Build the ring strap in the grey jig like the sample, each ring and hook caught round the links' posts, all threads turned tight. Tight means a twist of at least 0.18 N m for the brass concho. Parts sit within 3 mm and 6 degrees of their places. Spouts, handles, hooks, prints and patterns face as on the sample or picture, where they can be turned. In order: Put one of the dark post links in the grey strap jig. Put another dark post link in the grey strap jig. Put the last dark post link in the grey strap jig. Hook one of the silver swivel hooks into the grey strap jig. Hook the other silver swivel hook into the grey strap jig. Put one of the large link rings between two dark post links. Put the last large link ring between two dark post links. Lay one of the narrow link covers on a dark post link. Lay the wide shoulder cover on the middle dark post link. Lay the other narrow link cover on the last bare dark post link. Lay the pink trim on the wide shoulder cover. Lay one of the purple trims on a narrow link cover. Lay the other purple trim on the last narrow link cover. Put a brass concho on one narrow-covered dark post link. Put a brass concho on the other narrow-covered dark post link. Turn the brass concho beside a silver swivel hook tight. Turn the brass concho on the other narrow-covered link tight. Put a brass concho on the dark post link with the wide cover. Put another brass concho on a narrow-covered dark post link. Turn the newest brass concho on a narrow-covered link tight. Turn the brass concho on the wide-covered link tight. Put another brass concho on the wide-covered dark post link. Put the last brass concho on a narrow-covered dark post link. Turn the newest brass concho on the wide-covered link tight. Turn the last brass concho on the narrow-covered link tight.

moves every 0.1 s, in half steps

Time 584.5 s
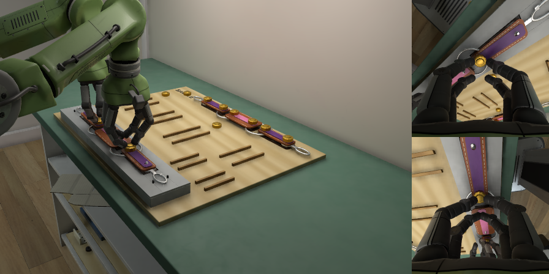C526 R459593440494599510413500451009t517488645i518513645m482504645r482495645e423545369 L439593471511599498510501600019t518517647i518483647m482483647r482517647e359548458

Ri500457469m500459465r500542465
Rm500460465r500541465
Rr500540465
Ri500458470m500461466r500539466
Rt501523487i500466479m500472477r500529477
Rt501508496i500486494m500495494r500505494
Rt501496501i500501501m500514502r500486502
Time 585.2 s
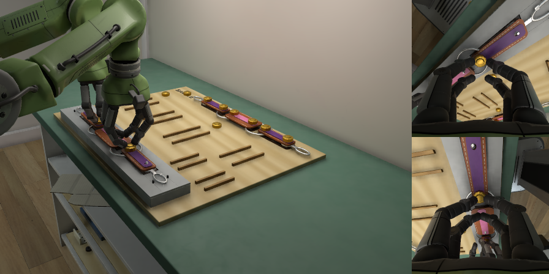C526 R459593440494599510413500450009t517488645i518513645m482505643r482495643e423545370 L439593471511599498510501600018t518517647i518483647m482483647r482517647e359548458

Rt501495502i500504502m500516504r500483504
Rt502494502m500514504r500486504
Rt501495502i500505502
Rt501497501m500501500r500499500 Li500501499
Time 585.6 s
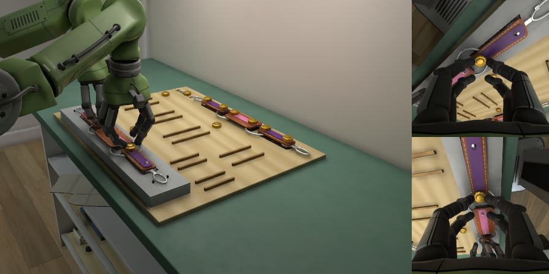C526 R459593440494599510413500451017t519482647i518515646m482520647r482480647e423545370 L439593471511599498510501600018t518517647i518483647m482483647r482517647e359548458

Rt500500499i500505502r500501500
Rt500501500m500498500r500502500
Rt500501500i500505502
Rt500501500i500502500
Ri500499499m500499500r500501500
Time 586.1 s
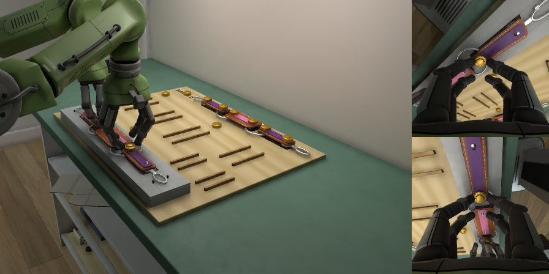C526 R459593440494599510413500451020t519483647i518519648m482518647r482481647e423545370 L439593471511599498510501600018t518517647i518484646m482483647r482517647e359548458

R499496498i500498499 L502496499
R500490500502504499500m500499500r500501500 L506492501501504497500i500500501
R499484503 L507484503i500499501m500499500r500501500
R499478503t500499500 L505478504
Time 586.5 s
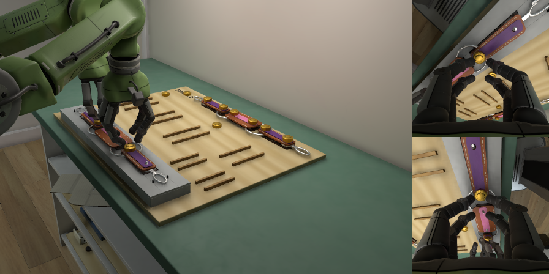C526 R459591440495599511412500453018t519483647i518518647m482518647r482482647e423545369 L441590472512599498511500599018t518517647i518483647m482483647r482517647e360548458

R497480509501500502500 L510480518500496500500
R496488519 L517490539500492500500
R495496535501496502500 L528496566500488500500
R494498548503494501500 L538498583500486500500
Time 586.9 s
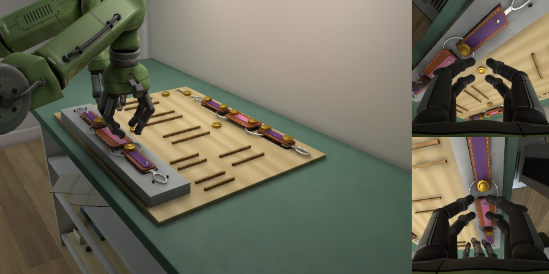C526 R458588445494599511413500451019t519482647i518518647m482518647r482482647e425545373 L445588481512599498505501600018t518517647i518483647m482482647r482518647e366548459

R493500553503494501500 L543498594502484499500
R493500553504496502500 L545500598502484499500
R492500552504496502500 L544500599503482501500
R492498552504496502500 L542498597503482501500
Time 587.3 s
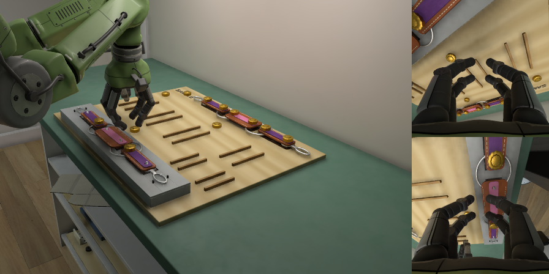C526 R457589457492599513414500448019t519482647i518518647m482517647r482482647e429546380 L454589502512599500493501600018t518517647i518483647m482482647r482518647e380548465

R492498552504494502500 L542498597502482499500
R492498552504494502500 L544498596502484499500
R492498552503494501500 L544498596502484499500
R492498552503496501500 L543498594502482499500
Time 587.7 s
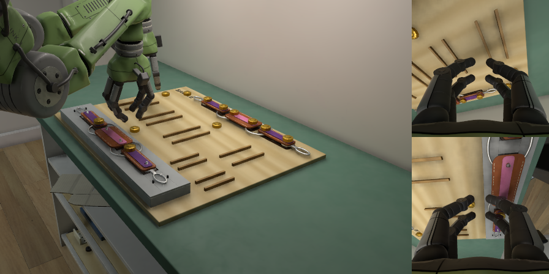C526 R455588468491599514416500445019t519482647i518518647m482517647r482482647e433546389 L463589522512599501481501598018t518517647i518483647m482482647r482518647e393545476

R492502552504496502500 L544500596502482499500
R492506552504496502500 L544504596502482499500
R494514548504494502500 L541514591502484499500
R495524545 L539524585502484499500
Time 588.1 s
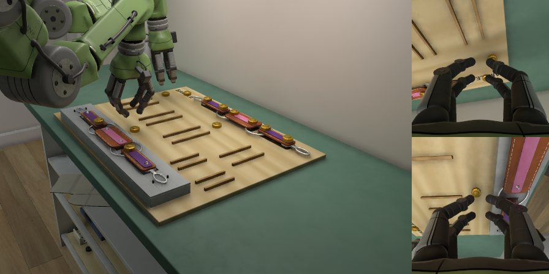C526 R454591479489598516418500442019t519482647i518518647m482517647r482482647e435546397 L472591542512599503470501595018t518517647i518483647m482482647r482518647e405538489

R494526533503496501500 L531526563502488499500
R495518521503498501500 L519520538502492499500
R497508507 L507510514
R497504499 L504502502
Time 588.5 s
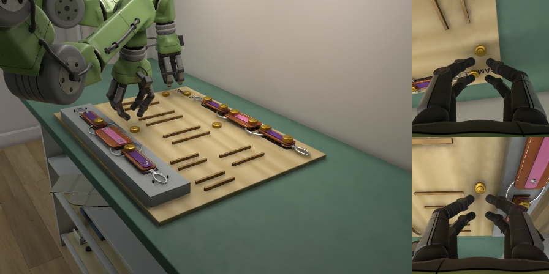C526 R453595483488598516419500441019t519482647i518518647m482517647r482482647e436546400 L476595551512599503465501594018t518517647i518483647m482482647r482518647e411533496

L501498497
hold
hold
hold
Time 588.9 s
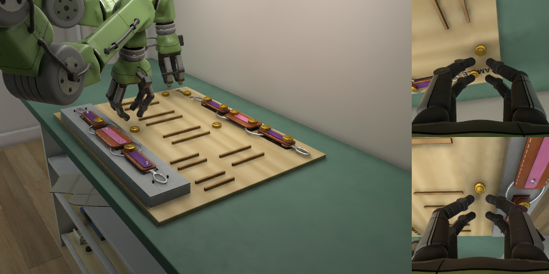C526 R453595483488598517419500441019t519482647i518518647m482517647r482482647e436546400 L476595550512599504465501594018t518517647i518483647m482482647r482518647e411533496

hold
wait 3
R501498497
R501498497 L499498496
hold
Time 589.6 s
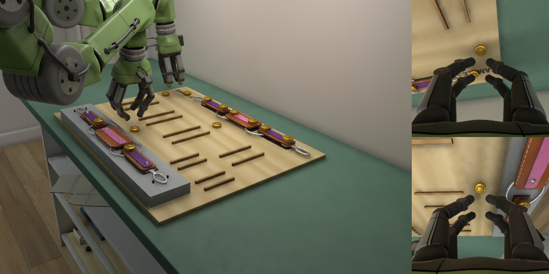C526 R453594483488598517419500441019t519482647i518518647m482517647r482482647e436546400 L476595550512599504465501594018t518517647i518483647m482482647r482518647e411533496

R499498496
hold
hold
R501500497 L495500496
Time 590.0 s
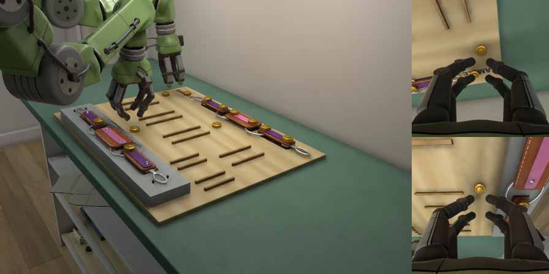C526 R453594483488598517419500441019t519482647i518518647m482517647r482482647e436546400 L476595550512599504465501594018t518517647i518483647m482482647r482518647e411533496

R501504494 L491502497503498501500
R503512493 L488510496
R503520493 L489518495
R499524496 L492522496
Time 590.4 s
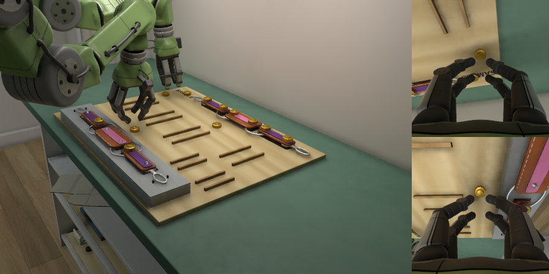C526 R454596482488598517419500441019t519482647i518518647m482517647r482482647e436546399 L474596550512599505464500593018t518517647i518483647m482482647r482518647e409534495

R501524497 L496522498
R499516498 L499514498
R499508498 L499508498
hold
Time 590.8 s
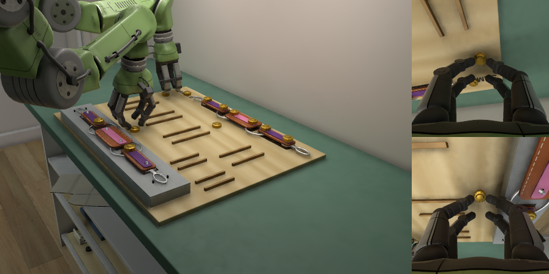C526 R454600482488598517419500441019t519482647i518518647m482517647r482482647e436547399 L474600550512599505464500593018t518517647i518483647m482482647r482518647e409535495

hold
R501500497t500503500i500497500m500497500r500503500 Lt500497500i500503500m500503500r500497500
Rt500505500i500494500m500495500r500505500 Lt500495500i500506500m500505500r500494500
Rt500505500m500495500r500505500 Lt500495500
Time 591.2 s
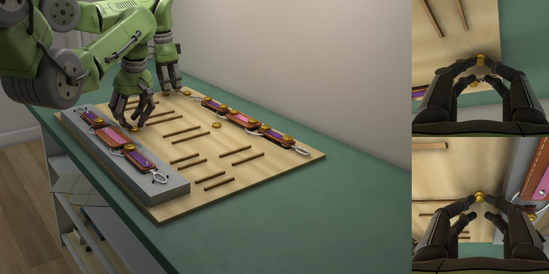C526 R454601482488598517419500441014t519485647i518515647m482514647r482485647e436547399 L474601550512599505464500593012t518514647i518486647m482485647r482514647e409535495

Rt500506500i500499500m500495500r500506500 Lt500495500i500506500m500505500r500494500
R499500498t500506500m500495500r500506500 Lt500495500i500506500m500505500r500494500
Rt500506500m500495500r500506500 Lt500499500i500502499m500505500r500494500
Rt500501500m500495500r500506500 Lt500500499m500505500r500494500
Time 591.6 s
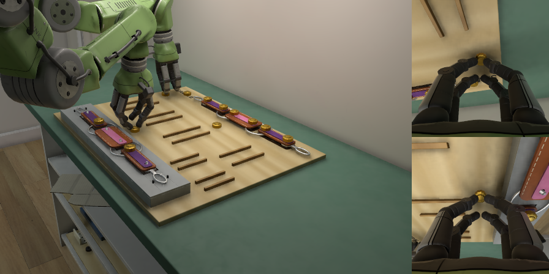C526 R454600482488598517419501441009t519489648i518515647m482509647r482491647e436547399 L474601550512599505464500593009t518512648i518487648m482490647r482509647e409535495

Rt500500499m500495500 Lm500505500
Rt500506497i500492497m500494497r500506497 Lt500496499i500505498m500502499r500497499
Rt500511496i500486495m500489494r500511494 Lt500491497i500511496m500508496r500491495
Rt500514494i500481492m500485491r500516491 Lt500487495i500517493m500513493r500485492
Rr500515492 Lt500486494i500520491m500515492r500484491
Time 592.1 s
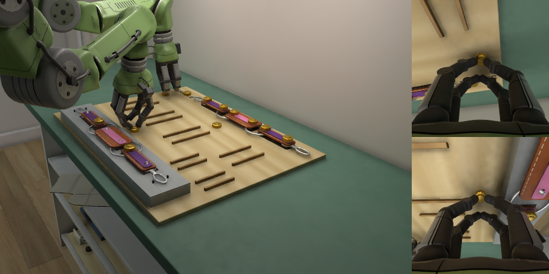C526 R454601482488598517419500441009t519490647i518515647m482506646r482495646e436547399 L474601550511599505464500593009t518512647i518487647m482493646r482504646e409535495

Rm500486493 L501500497
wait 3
R498496497 L499494498
R498486497 L499484498
R499464498 L499464498
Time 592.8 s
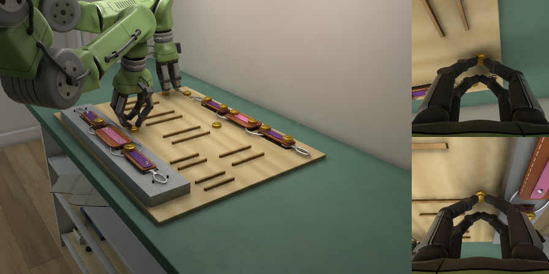C526 R454600482488598517419500441009t518490647i518515647m482506646r482495646e436547399 L474600550511599505464500593009t518512647i518487647m482493646r482504646e409535494

R499446498t500510496i500486495m500491496r500509496 L499446498
R499440498t500507497i500490496m500495498r500505497 L498436497500498500500
R499444496500496500500 L495442493500494500500
R500460486500480500500i500490496 L485460481500480500500
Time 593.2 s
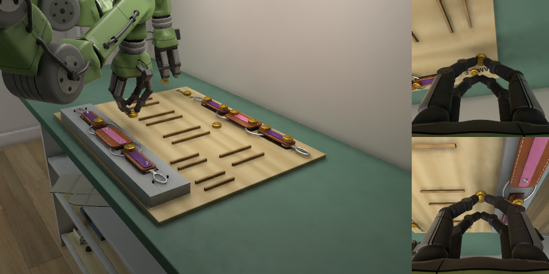C526 R454589482488598517420501441009t518490647i518515647m482506646r482494646e436545400 L473589549512599505462499593009t518512647i518487647m482493646r482504646e409534494

R500480476500460500500 L471480464498462501500
R500494461498438501500 L451494444498438501500
R499498452498420501500t500507497i500489496m500494497r500507497 L437498429500420500500
R499500445500410500500t500509496i500487495m500492496r500509496 L428500421500410500500
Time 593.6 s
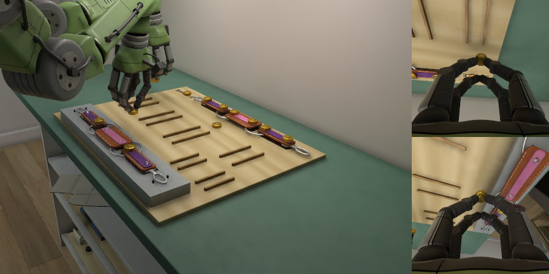C526 R454586476483598512443500418009t518490647i518515647m482506646r482494646e437543399 L466586541510599508435500576009t518512647i518487647m482493646r482504646e401541485

R499500445500408500500t500510496i500486495m500491496r500510496 L427500419500408500500
R499500445500408500500t500511495i500484493m500489495r500512495 L427500419498408501500
R500500447500408500500t500512494i500482492m500488494r500513493 L428502421498406501500
R500500447500406500500t500513494i500480491m500486493r500515493 L428502421498406501500
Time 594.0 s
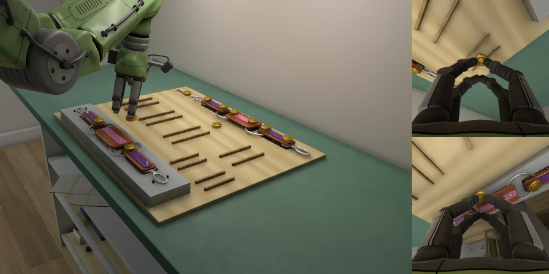C526 R454586463479598498513500401008t518491647i518515648m482506645r482495646e436539395 L449586523502599513401501512009t518512647i518487647m482493646r482504646e388547472

R497498446499408498500 L428502421498406501500
R496498445499408498500r500514493 L427500419498406501500
R496500445500406500500 L427500419498406501500
R497500446500406500500 L427502422498406501500
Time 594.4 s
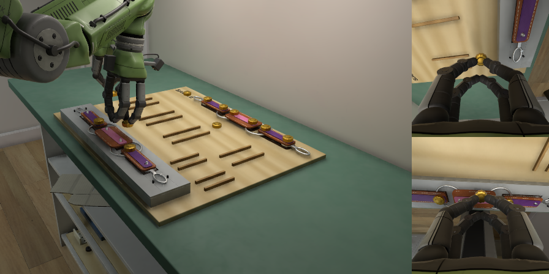C526 R454586452485598486571500430008t518491647i518515648m482506645r482495646e433532390 L435586507494599511414501448009t518512647i518487647m482493646r482504646e375549463

R497500446500410500500 L428502423498408501500
R496500449500414500500 L433502427498412501500
R497500453500424500500 L440502434498422501500
R497498468499448498500e490468471 L457502455498446501500
